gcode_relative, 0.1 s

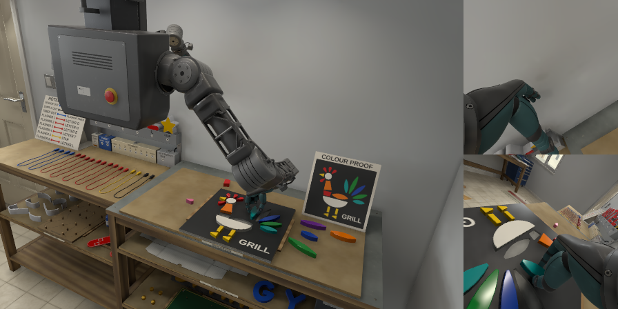R 292 -406 40, -1 1 -100, -22 98 1, 9, tips 15 30 124, 15 63 125, 7 45 63, -10 44 55. L 540 61 481, 0 0 -100, -100 0 0, 96, tips 15 12 123, 21 -106 124, 4 -106 125, -13 -107 122. Base. Camera -760 -721 737, 85 35 -38, 41 -91 7

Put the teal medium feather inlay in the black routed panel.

T1 G91 G1 X0.1 Y0.0 Z-0.6 A0.0 B0.0 C-0.3 S0.0
T1 M100 (thumb) -1.4 -8.2 2.5
T1 M100 (index) -1.1 7.8 2.6
